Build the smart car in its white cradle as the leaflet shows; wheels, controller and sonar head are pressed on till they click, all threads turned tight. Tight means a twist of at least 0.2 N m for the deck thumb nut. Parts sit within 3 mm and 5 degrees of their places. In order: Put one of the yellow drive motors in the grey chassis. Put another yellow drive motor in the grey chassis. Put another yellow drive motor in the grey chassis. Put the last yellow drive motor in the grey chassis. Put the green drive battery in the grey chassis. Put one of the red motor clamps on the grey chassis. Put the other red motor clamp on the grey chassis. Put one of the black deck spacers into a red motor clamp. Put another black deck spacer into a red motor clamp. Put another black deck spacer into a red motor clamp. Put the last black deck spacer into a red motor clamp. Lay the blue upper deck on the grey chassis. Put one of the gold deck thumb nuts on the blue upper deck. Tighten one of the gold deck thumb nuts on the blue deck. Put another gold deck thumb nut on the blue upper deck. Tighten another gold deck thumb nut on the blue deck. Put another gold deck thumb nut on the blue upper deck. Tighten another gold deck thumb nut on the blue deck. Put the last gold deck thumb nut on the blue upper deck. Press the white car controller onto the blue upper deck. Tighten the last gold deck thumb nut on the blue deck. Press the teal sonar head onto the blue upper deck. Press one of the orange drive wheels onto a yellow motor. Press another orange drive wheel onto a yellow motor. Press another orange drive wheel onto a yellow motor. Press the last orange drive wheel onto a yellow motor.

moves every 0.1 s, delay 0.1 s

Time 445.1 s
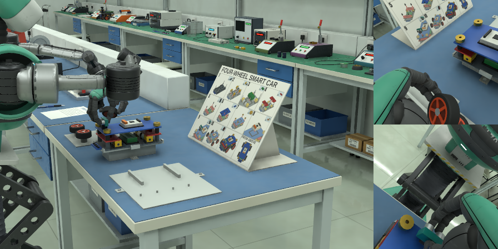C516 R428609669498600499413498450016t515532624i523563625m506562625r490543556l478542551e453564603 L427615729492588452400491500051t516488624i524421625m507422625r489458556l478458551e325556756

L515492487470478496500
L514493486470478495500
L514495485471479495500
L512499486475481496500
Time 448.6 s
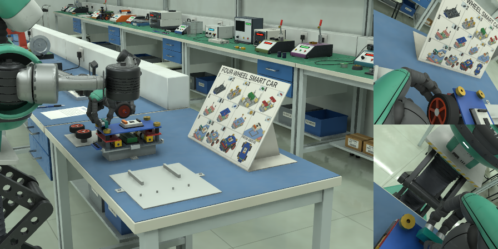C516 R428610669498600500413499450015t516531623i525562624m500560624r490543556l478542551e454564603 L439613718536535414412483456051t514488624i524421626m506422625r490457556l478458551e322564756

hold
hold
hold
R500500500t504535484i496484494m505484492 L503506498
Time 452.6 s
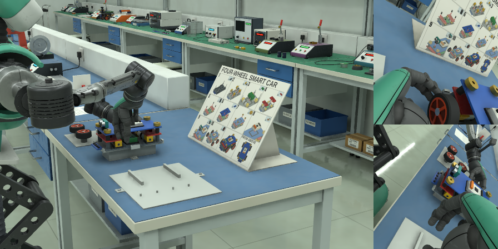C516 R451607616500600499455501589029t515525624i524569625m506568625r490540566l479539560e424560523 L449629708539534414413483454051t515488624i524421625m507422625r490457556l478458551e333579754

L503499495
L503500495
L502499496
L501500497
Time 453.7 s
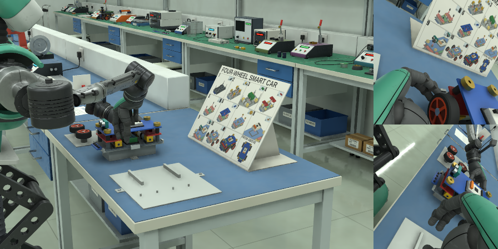C516 R451607616500600499455501589029t515525624i524569625m506568625r490540566l479539560e424560523 L451629706539534414413483454051t515488624i524421625m507422625r490457556l478458551e335580754

L502500496t505450483i497527493m499523493
L504501493t505449481i497528492m499525492
L505501490
L506502488
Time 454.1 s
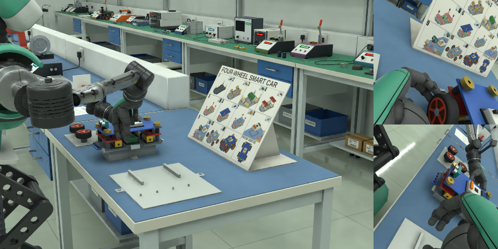C516 R450607616500600499455501589029t515525624i524569625m506568625r490540566l479539560e424560523 L451629706539534414413483453050t515487624i523422625m505423625r490457556l478458551e335581754

L506503486
L507503484t506448481i498527494m500525491
L507503483
L507503482
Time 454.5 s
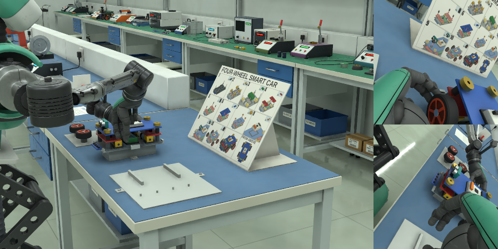C516 R450607617500600499455501589029t515525624i524569625m506568625r490540566l479539560e424560524 L452629705540534415413483453050t514489624i523424625m505424625r490457556l478458551e336581754

L508504481
L508504480
hold
L508504479
hold
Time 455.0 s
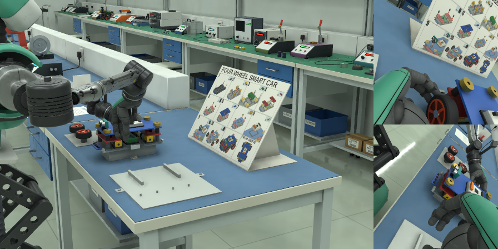C516 R450607617500600499455501589029t515525624i524569625m506568625r490540566l479539560e424560524 L452629705540534415413483453050t513490624i523425625m505425624r490457556l478458551e337580754

hold
L506503482
L504503486
L502502490
L500501495
L498501498
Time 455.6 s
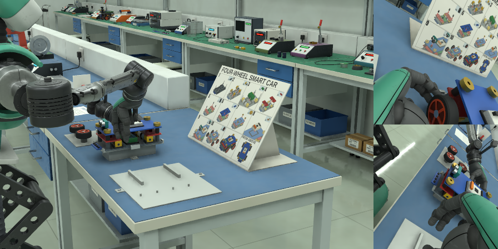C516 R450607616500600499455501589029t515525624i524569625m506568625r490540566l479539560e424560523 L452629705539534414413483454050t513489624i523424625m505425625r490457556l478458551e336581754

L497501500
R500500499 L497501501
L498501502
hold
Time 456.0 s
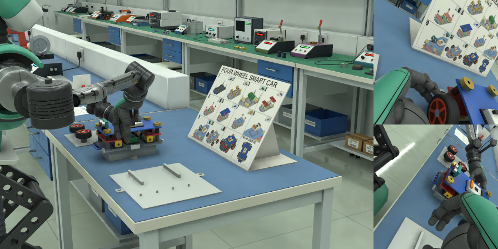C516 R451607615500600499455501589029t515525624i524569625m506568625r490540566l479539560e424560523 L451629706539534414413483454050t514488624i523423626m505424625r490457556l478458551e334582753

hold
hold
hold
hold
R496498508500501500500t500494500i500506500m500506500 L500500500500500500500t501472495i499514497m500513496
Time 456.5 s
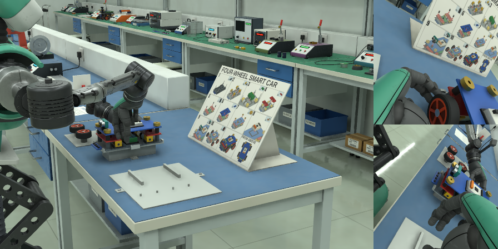C516 R451607616500600499455501589029t515525624i524569625m506568625r490540566l479539560e424560523 L451629706539534414413483454050t515488624i523423626m505424625r490457556l478458551e334582753

R491496517501502499500t500489500i500512500m500512500 L501500498t499500500i500501500m500501500
R482492532501503497500t500484500i500516500m500516500 Lt500501500i500499500m500499500
R476490543502504496500t500483500i500517500m500517500 Lt500501500i500498500m500498500
R471488552503504495500t500483500i500516500m500516500e529497527 L500500499t500501500i500498500m500498500
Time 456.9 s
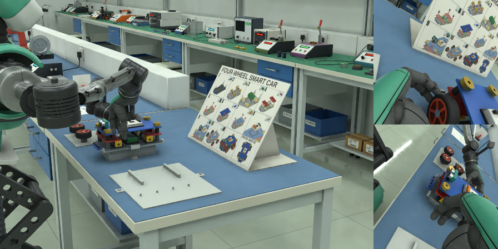C516 R446605625503600500458501591057t515511624i524583625m506583625r490540566l479539560e426561525 L451629706539534414413483454054t515491624i523422626m505422626r490457556l478458551e334582754

R470488556503505495500 L500500500t500501500i500498500m500498500
R469490558503505494500 L498499505t500505500i500492500m500493500r500502503l500502502
R468494559503505495500 L495498511502500500500i500491500m501491500r500501503l501502503
R467496559503504495500e535493557 L492494522508501502500t500502500i500495500m501494500r500502506l500502506
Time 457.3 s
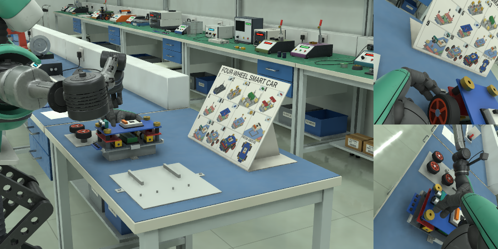C516 R435601647510599502464501593084t515497624i524596625m506596625r490540566l479539560e440559538 L451629707539534414413483454063t515494624i523415626m505417626r490458558l478459552e334582754

R468498558503505495500e530490565 L490488530514502505500r500501505
R470500555503505494500e524490566 L490482536520503508500t500498500r500500503e493460507
R472501552502504495500e517492566 L491480537524503510500r500500502l501500502
R472504551502504495500e510494569 L492478540528503511500r500500502
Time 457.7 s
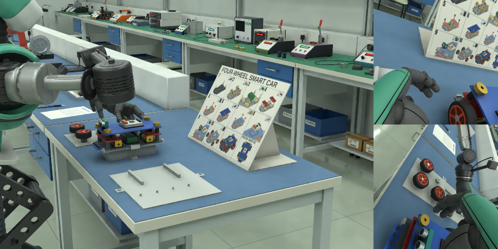C516 R423601670518598504470501595084t515497624i524596625m506596625r490540566l479539560e453556563 L447624719533553422413486453067t515495624i523412626m506413626r490459563l478461558e331571756

R472510553503505494500e504497571 L493475543531503511500l501500502
R471518554503505494500e497502573 L492474545533503512500r500500501
R472525554502505494500e490507572 L492472545533503513500r500501501
R473531552502505494500e484511568 L493472544533503513500
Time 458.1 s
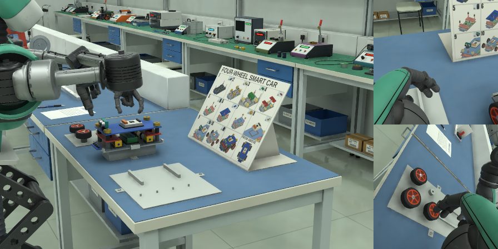C516 R413605691525597505476501597084t515497624i524596625m506596625r490540566l479539560e455555591 L443616737520584450412493452066t515494624i523412626m506413626r490459565l479461560e329561757

R474533550502505494500 L493474542533504512500
R478534543502504495500 L494480537529504511500
R483532533502503496500 L495488530524503509500
R490527520501502497500 L497497520516502507500
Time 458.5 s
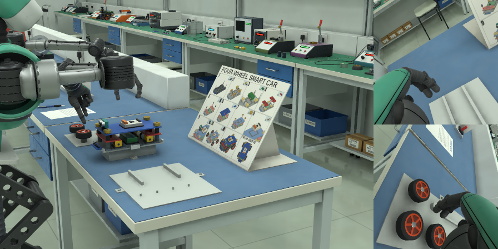C516 R403618710532595505482501598084t515497624i524596625m506596625r490540566l479539560e448560617 L440607755504599488411498454066t515494624i523412626m506413626r490460566l479461560e331556757

R496520509501501498500 L499503510509502504500
R500511503 L500504502
R501505500
hold
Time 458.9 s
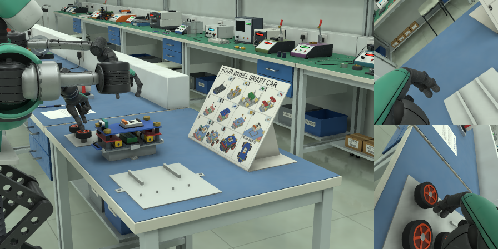C516 R401625714534594505483501599084t515497624i524596625m506596625r490540566l479539560e445565623 L439608760499600500410499456066t515494624i523412626m506413626r490460566l479461560e333556757

hold
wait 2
R500506500t500503500i500496500m500497500 L500500500
R500512500t500509500i500491500m500491500e499503501
R500515500t500512500i500488500m500488500
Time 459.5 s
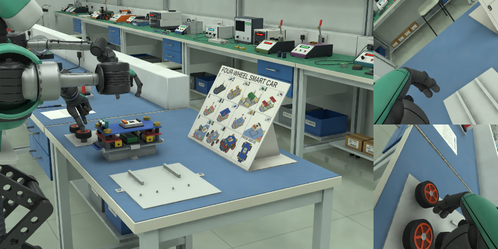C516 R401627714534594505483501599080t515499624i524593625m506594625r490540566l479539560e445565623 L439608760499600500410499456066t515494624i523412626m506413626r490460566l479461560e333556757

R500514500t500511500i500488500m500488500
R500511499t500511500i500490500m500489500
R500507499t500503500i500495500m500495500
Ri500499500m500499500
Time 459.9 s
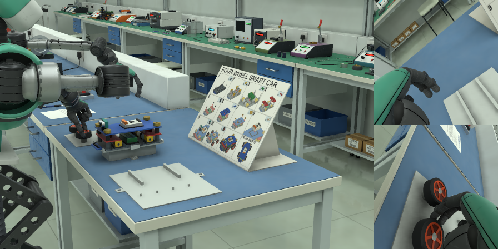C516 R401631714534594505483500599054t515511625i524580625m506580626r490540566l479539560e444568624 L439608760499600500410499456066t515494624i523412626m506413626r490460566l479461560e333556757

Rt502511499i499496500m500496499r500500499l500501498
Rt502519498i499492499m500492498r500500497l501500497
Rt502522497i499490499m500490498l501500497
Rt502523496i499488498m500488497r500500497l501501497
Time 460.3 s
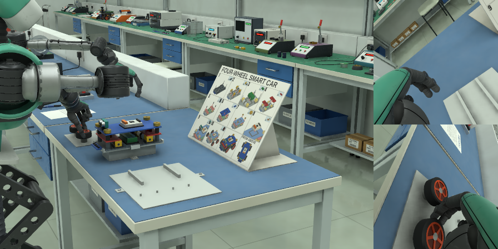C516 R401632714534594505483500599052t515512624i524579625m506580625r490540564l479539558e444568623 L439608760499600500410499456066t515494624i523412626m506413626r490460566l479461560e333556757

Rr500500497l501500497
Rl500500498
Rr500501497l500500498
R500498500
R500496500r500501497l500501498
R500491500
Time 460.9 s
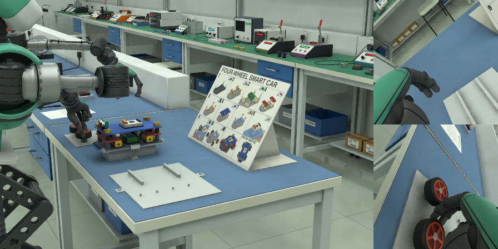C516 R401632714534594505483501599051t515513624i524579625m506579625r490541559l479540554e444568623 L439608760499600500410499456066t515494624i523412626m506413626r490460566l479461560e333556757

R500486500
R501481501500501501500r500501499l500501499
R503476501500502503500
R507465504501505507500e505486494
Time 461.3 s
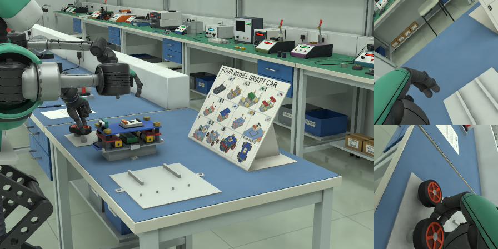C516 R402627714534594505484501599051t515513624i524579625m506579625r490542557l478541552e444566623 L439608760499600500410499456066t515494624i523412626m506413626r490460566l479461560e333556757

R512454506501508511500e506484491
R517446507502511516500e508486487
R521445504502513518500
R528455492503514519500
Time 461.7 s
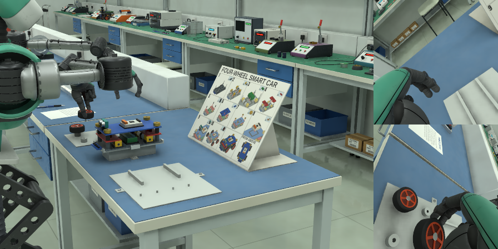C516 R405610716520598504494497600051t515513624i524579625m506579625r490542557l478541551e447560619 L439608760499600500410499456066t515494624i523412626m506413626r490460566l479461560e333556757

R534469478504514519500
R540485462506514519500
R544494452507514519500e518518427
R546500447507514519500e511519420
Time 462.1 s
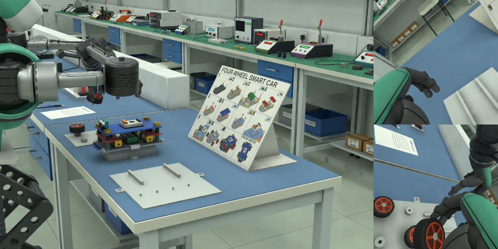C516 R417597709495599509515492599051t515513624i524579625m506579625r490542557l478541551e453562603 L439608760499600500410499456066t515494624i523412626m506413626r490460566l479461560e333556757

R545501447507513519500e501517420
R545502447507513518500e492516420
R545501447508513517500e484511422
R544502446509513517500e476508424
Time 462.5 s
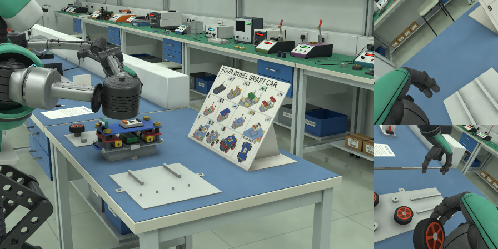C516 R434597688473594523536488593051t515513624i524579625m506579625r490542557l478541551e454569571 L439608760499600500410499456066t515494624i523412626m506413626r490460566l479461560e333556757

R544501446511513516500e470502430
R545501446512514516500
R544503447512514515500
R539506449513514515500
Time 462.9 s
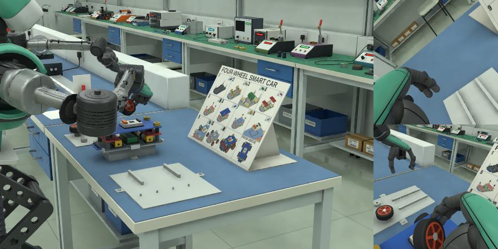C516 R451597667459581543555484582051t515513624i524579625m506579625r490542557l478541551e442571543 L439608760499600500410499456066t515494624i523412626m506413626r490460566l479461560e333556757

R530512454513513514500
R514521464512512512500
R500528475511510510500
R492530482510508508500
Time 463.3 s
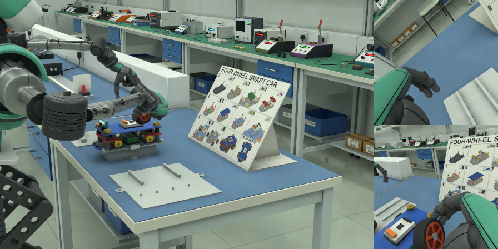C516 R463601649456563564572483567051t515513624i524579625m506579625r490542557l478541551e428568527 L439608760499600500410499456066t515494624i523412626m506413626r490460566l479461560e333556757

R493523488507506506500
R495514494504504503500
R496508498
R495507500501501501500
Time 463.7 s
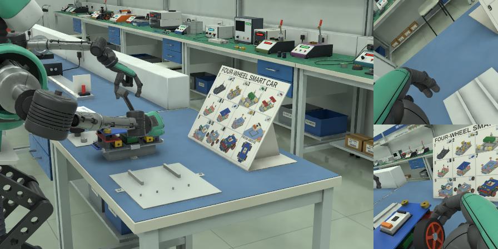C516 R460610644458552574580482558051t515513624i524579625m506579625r490542557l478541551e423566523 L439608760499600500410499456066t515494624i523412626m506413626r490460566l479461560e333556757

R494506500502500502500e497508499 Le500500499
R495506499502501502500e495512499
R496508496502502502500e491514496
R496510496502502502500
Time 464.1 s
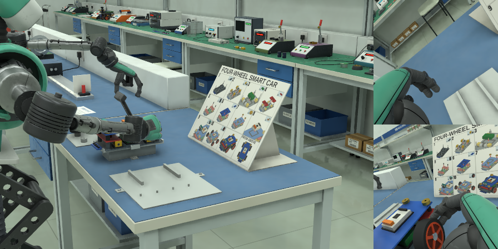C516 R459612644458550576581482557051t515513624i524579625m506579625r490542557l478541551e422568523 L439608760499600500410499456066t515494624i523412626m506413626r490460566l479461560e333556757

R496507497502502501500
R497507498502502501500
R496507498502501501500
R496507498503501501500
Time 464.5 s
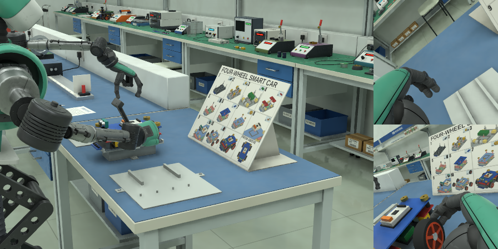C516 R457615643459547578583482553051t515513624i524579625m506579625r490542557l478541551e419572522 L439608760499600500410499456066t515494624i523412626m506413626r490460566l479461560e333556757

R496507497502502501500
R496507497502502502500
R496507498502502502500
R497507498
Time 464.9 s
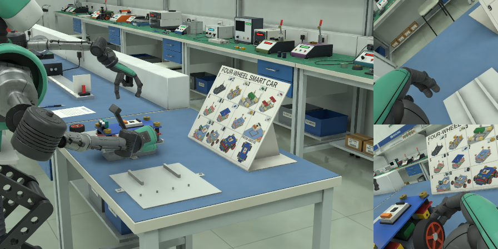C516 R456618642460544581584482551051t515513624i524579625m506579625r490542557l478541551e416576521 L439608760499600500410499456066t515494624i523412626m506413626r490460566l479461560e333556757

R492513499504503502500e481526499
R484523501507505504500e466545502
R480525507507506505500e465548506
R481514516e482532509
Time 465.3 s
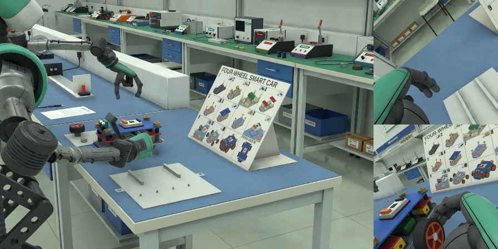C516 R453623642463537585587482546051t515513624i524579625m506579625r490542557l478541551e408587521 L439608760499600500410499456066t515494624i523412626m506413626r490460566l479461560e333556757

R486504520
R492500517
R496500509500500500500
hold
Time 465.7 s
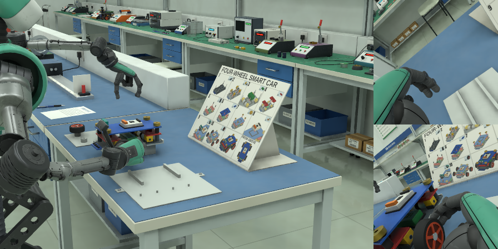C516 R447627648464534587589483543051t515513624i524579625m506579625r490542557l478541551e405596524 L439608760499600500410499456066t515494624i523412626m506413626r490460566l479461560e333556757

hold
hold
hold
R499500502
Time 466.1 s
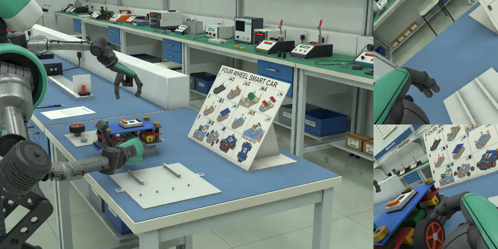C516 R447627649464534587589483543051t515513624i524579625m506579625r490542557l478541551e405596524 L439608760499600500410499456066t515494624i523412626m506413626r490460566l479461560e333556757

R497500504501500500500
R496500505
R497500505501501501500e496507503
R498499504
